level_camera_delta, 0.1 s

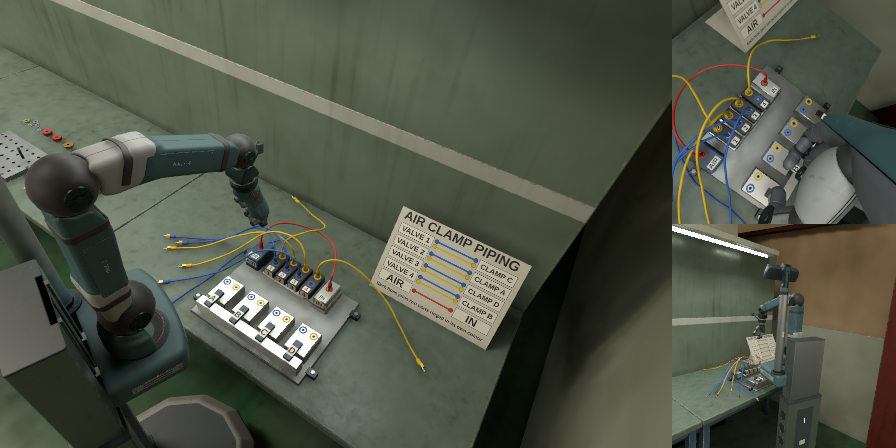R -170 781 824, -43 80 42, 66 60 -46, 13, tips 17 27 107, 18 66 107, 6 44 74. Base. Camera 1156, 6 70 72, 100 -9 0

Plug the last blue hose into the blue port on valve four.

R470502498485502511499t500500500i500501500m500500499 B500500500
